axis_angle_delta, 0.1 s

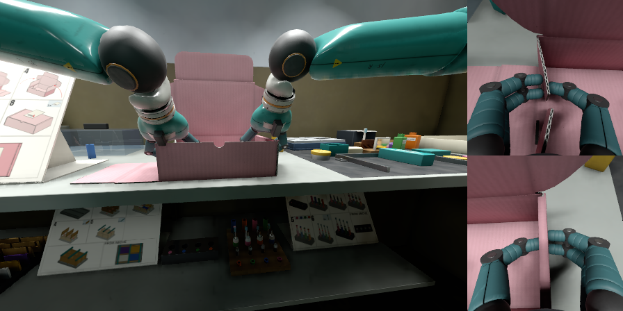R 607 -75 34, 62 8 -78, 13 -99 0, 4, tips 0 -11 128, 12 10 130, -12 10 130. L 574 145 34, 75 10 -66, 12 -99 0, 4, tips 0 11 129, 12 -11 131, -12 -9 130. Base. Head 0 12. Camera 182 0 112, 98 0 -20, 0 -100 0

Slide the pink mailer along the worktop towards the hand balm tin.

right position: 0.0 0.0 -0.6; rotation: -0.41 0.86 0.29 0.3; gripper: 0.0; thumb: 0.0 1.2 -0.8; index: 0.0 -1.2 -0.6; middle: 0.0 -1.2 -0.7
left position: -0.7 0.2 4.0; rotation: -0.37 0.18 0.91 2.7; gripper: 2.9; thumb: 0.0 1.5 0.1; index: 0.0 -1.7 -0.1; middle: 0.0 -1.6 0.0
base: 0.0 0.0 0.0
head: 0.2 0.0
